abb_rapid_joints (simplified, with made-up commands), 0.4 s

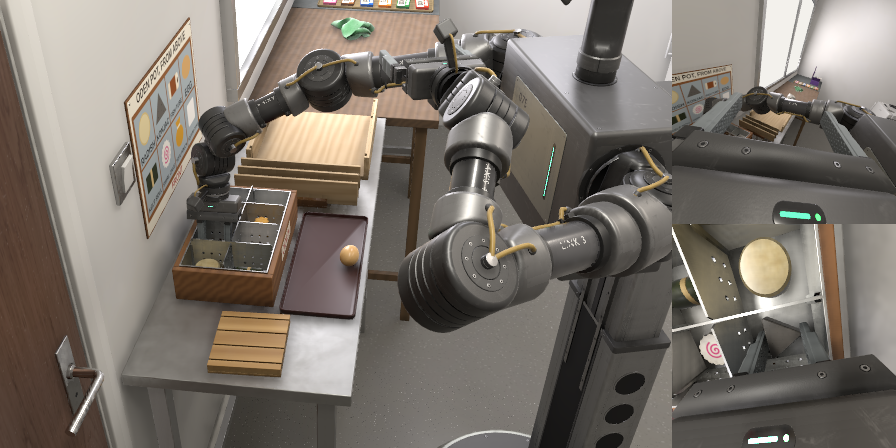R joints 82 21 -121 37 -51 32 -136, 678 -321 48, 6 24 -97, 97 -26 0, 43. L joints 99 31 -56 143 -37 -17 -52, 321 -51 596, 9 -99 -7, -100 -9 -2, 110. Torso joints 846. Base. Camera 633 1022 1068, -13 -80 -58, -99 16 1
T_ROB_R: MoveAbsJ [81.6,20.8,-121.2,36.8,-51.0,32.4,-136.4], v10, fine, tool0;
T_ROB_R: g_MoveTo 43.4;
T_ROB_L: MoveAbsJ [99.0,30.7,-56.1,143.3,-36.6,-17.2,-52.2], v10, fine, tool0;
T_ROB_L: g_MoveTo 110.0;
Set_torso [846.2];
Set_base [0.0,0.0,0.0];

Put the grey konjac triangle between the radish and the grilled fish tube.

T_ROB_R: MoveAbsJ [81.6,20.9,-121.0,37.2,-51.1,31.8,-136.1], v10, fine, tool0;
T_ROB_R: g_MoveTo 50.4;
T_ROB_L: MoveAbsJ [99.1,30.7,-56.1,143.3,-36.6,-17.2,-52.1], v10, fine, tool0;
Set_base [0.1,0.0,0.0];
